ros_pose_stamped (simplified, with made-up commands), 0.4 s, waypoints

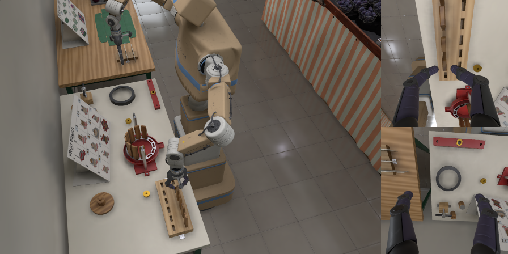R 380 -349 314, 0 0 -100, 0 100 0, 126, tips 0 -74 146, 0 74 147. L 272 508 159, -1 0 -100, 100 -1 -1, 24, tips 0 21 146, 0 -20 147. Base. Camera 456 1266 1537, -20 -61 -77, -96 29 1
right_pose: {position: {x: 0.3798, y: -0.3487, z: 0.3144}, orientation: {x: 0.000, y: -1.000, z: 0.001, w: 0.001}}
right_gripper: {position: 0.1261}
right_thumb: {thumb_x: 0.0000, thumb_y: -0.0744, thumb_z: 0.1461}
right_index: {index_x: 0.0000, index_y: 0.0737, index_z: 0.1467}
left_pose: {position: {x: 0.2716, y: 0.5075, z: 0.1594}, orientation: {x: -0.710, y: -0.705, z: 0.002, w: 0.002}}
left_gripper: {position: 0.0241}
left_thumb: {thumb_x: 0.0000, thumb_y: 0.0208, thumb_z: 0.1460}
left_index: {index_x: 0.0000, index_y: -0.0199, index_z: 0.1466}
base: {forward: 0.0000, left: 0.0000, turn_left: 0.000}

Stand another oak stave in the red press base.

right_pose: {position: {x: 0.3796, y: -0.3488, z: 0.3143}, orientation: {x: 0.000, y: -1.000, z: 0.001, w: 0.001}}
right_index: {index_x: 0.0000, index_y: 0.0736, index_z: 0.1468}
left_pose: {position: {x: 0.2708, y: 0.5058, z: 0.1440}, orientation: {x: -0.711, y: -0.703, z: 0.000, w: 0.000}}
left_gripper: {position: 0.0220}
left_thumb: {thumb_x: 0.0000, thumb_y: 0.0183, thumb_z: 0.1460}
left_index: {index_x: 0.0000, index_y: -0.0176, index_z: 0.1466}
base: {forward: 0.0002, left: -0.0001, turn_left: 0.000}
